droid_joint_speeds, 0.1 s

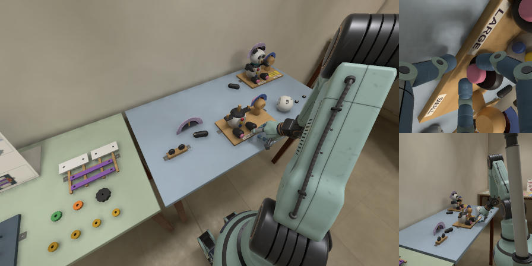R joints 61 33 125 95 39 -149, 313 -347 36, 61 1 -80, 79 1 61, 26, tips 0 -20 146, 19 11 146, -18 10 146. Torso joints 273. Base. Head -31 52. Camera 38 171 675, 53 -32 -79, -51 -86 0

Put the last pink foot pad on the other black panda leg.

[-0.03, 0.01, -0.03, 0.00, -0.02, 0.04, 0.83, 0.000, 0.000, 0.000, 0.000, 0.000, 0.000, 0.000, 0.000, 0.000, 0.000, 0.000, 0.000, 0.00, 0.00, 0.00]
